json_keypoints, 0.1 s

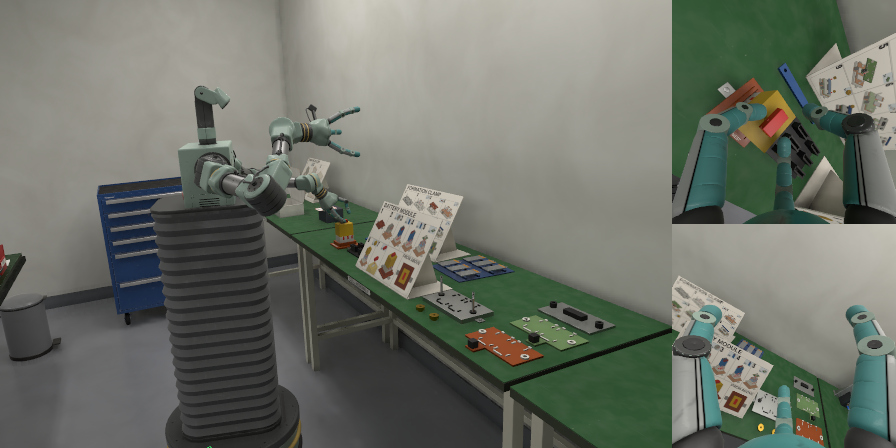R 505 -242 1387, 94 32 -7, 33 -94 3, 142, tips 0 -82 147, 71 41 147, -71 41 147. L 577 432 944, 63 13 -77, 75 15 64, 47, tips 0 32 147, 27 -16 147, -27 -16 147. Base. Camera 197 -1923 1504, 14 96 -24, 99 -16 -6
{"right": {"points": [392.2, -280.6, 1395.7, 478.9, -165.1, 1384.3, 531.9, -318.3, 1389.7], "thumb": [0.0, -81.8, 146.7], "index": [70.7, 40.8, 146.7], "middle": [-70.7, 40.8, 146.7]}, "left": {"points": [501.9, 416.1, 1036.0, 602.7, 436.8, 965.7, 552.1, 426.4, 922.4], "thumb": [0.0, 32.5, 147.0], "index": [27.0, -15.7, 146.9], "middle": [-27.2, -15.6, 147.2]}, "base": [0.0, 0.0, 0.000]}

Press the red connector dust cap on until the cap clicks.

{"right": {"points": [391.9, -280.7, 1395.7, 478.6, -165.3, 1384.4, 531.5, -318.4, 1389.6]}, "left": {"points": [492.2, 414.2, 1073.5, 610.3, 438.6, 1018.0, 524.9, 421.1, 945.0], "thumb": [0.0, 58.5, 147.0], "index": [50.0, -28.7, 146.9], "middle": [-50.2, -29.6, 147.2]}}
